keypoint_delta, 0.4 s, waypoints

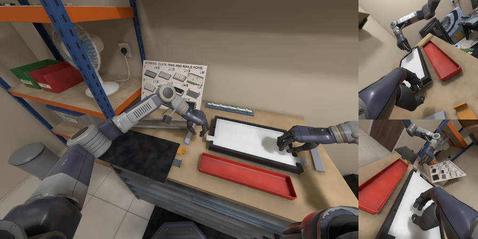R 443 427 282, -13 99 12, -90 -16 41, 15, tips 15 32 124, 24 62 126, 7 62 125, -10 40 66, -21 39 59. L 87 425 367, 17 99 2, -96 16 23, 14, tips 15 -32 124, 24 -61 125, 6 -61 125, -10 -40 66, -21 -39 59. Base. Camera 514, 0 68 73, 100 0 0

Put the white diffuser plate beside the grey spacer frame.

R577505471500499499500500499t500500500r500500500l500500500 L545505514496501501505500499t500500500i500500500r500500499l501500500 B500500500
